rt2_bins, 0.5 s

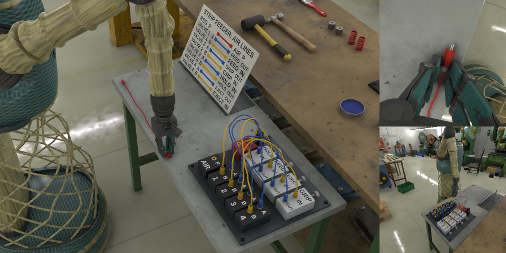R 554 -241 759, 1 -3 -100, -96 -28 0, 19. Base. Camera 431 -1489 2052, 12 72 -69, 99 -16 0

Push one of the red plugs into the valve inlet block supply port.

0 128 128 127 128 128 128 255 128 128 128
